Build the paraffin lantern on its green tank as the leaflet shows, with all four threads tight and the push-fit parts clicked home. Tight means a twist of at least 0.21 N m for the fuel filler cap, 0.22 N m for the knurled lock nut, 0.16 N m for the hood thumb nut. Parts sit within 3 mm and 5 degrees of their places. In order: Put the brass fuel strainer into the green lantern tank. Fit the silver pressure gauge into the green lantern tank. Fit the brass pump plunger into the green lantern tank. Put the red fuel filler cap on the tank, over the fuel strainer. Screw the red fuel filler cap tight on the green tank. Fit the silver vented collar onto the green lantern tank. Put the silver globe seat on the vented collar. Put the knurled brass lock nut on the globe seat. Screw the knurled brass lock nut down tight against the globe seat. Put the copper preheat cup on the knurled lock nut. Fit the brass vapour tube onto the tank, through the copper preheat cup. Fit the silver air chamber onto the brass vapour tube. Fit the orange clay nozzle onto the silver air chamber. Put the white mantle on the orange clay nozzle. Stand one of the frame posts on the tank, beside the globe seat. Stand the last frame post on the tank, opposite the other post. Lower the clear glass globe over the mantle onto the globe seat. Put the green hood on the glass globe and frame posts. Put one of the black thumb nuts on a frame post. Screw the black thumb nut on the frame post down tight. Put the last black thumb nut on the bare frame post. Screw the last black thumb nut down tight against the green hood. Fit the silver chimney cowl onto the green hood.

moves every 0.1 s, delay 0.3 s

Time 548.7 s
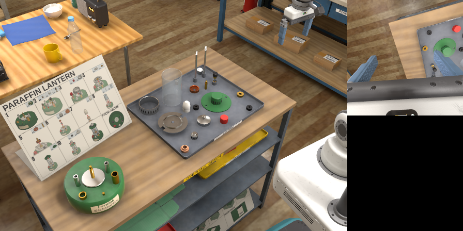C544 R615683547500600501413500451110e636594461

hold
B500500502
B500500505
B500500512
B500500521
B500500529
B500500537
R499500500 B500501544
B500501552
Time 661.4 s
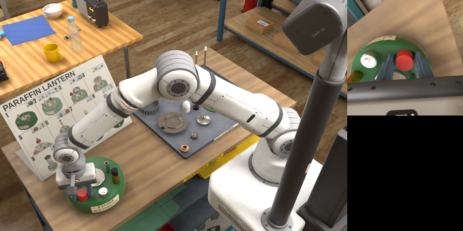C544 R430746416500600500409500459039e504632425

R500500500499444500500
R500500500499444500500
R500500500499444500500
R501499500500443500500
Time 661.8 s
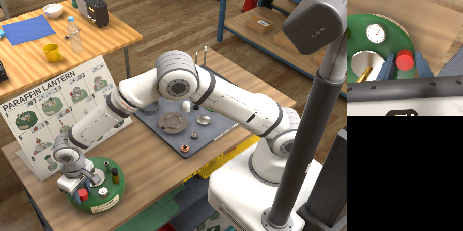C544 R430746416500600500468500405039e504632425

R501499500500443500500
R500500500499444500500
R500500500499444500500
R500500500499443501500
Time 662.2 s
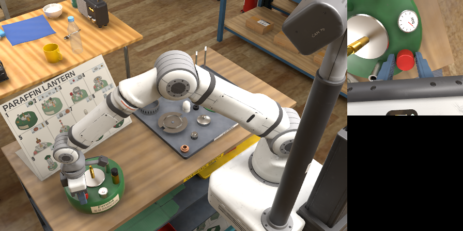C544 R430746416500600500548500412039e504632425

R500499500500443501500
R500500500500444500500
R500500500500444500500
R500500500499447500500
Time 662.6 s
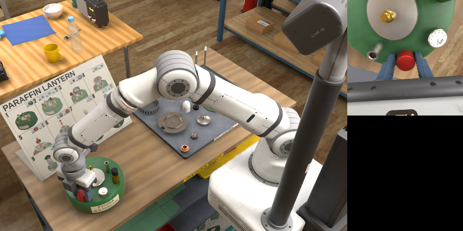C544 R430746416500600500599500485039e504632425

R500499500499466500500
R500500500500487500500
hold
R501500500500500500461
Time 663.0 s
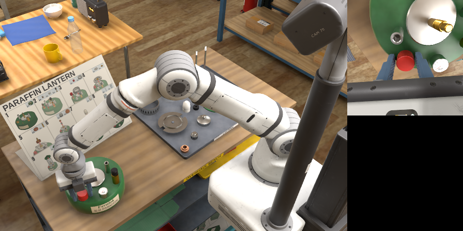C544 R430746416500600500586500551039e504632426

hold
hold
hold
hold
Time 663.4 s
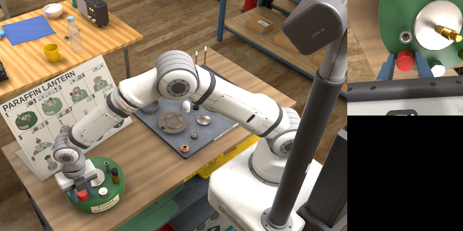C544 R430746416500600500585500553037e504632425

hold
R500500500500522500500
R500500500501544500500
R500500500501554500500
R500500500501554500500
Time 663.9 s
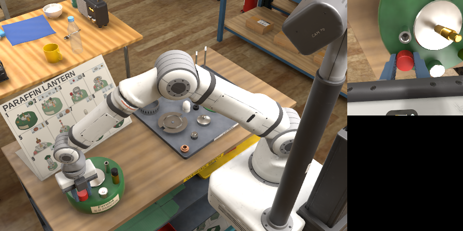C544 R430746416500600500590500543031e504632426

R499500500501554500500
R499500500501555500500
R499500500501555499500
R499500500501554499500
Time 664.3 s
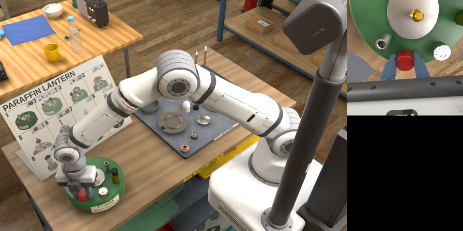C544 R430746416500600499597500477031e504632426

R499500500501554500500
R499500500500555500500
R499500500501555500500
R499500500501554500500
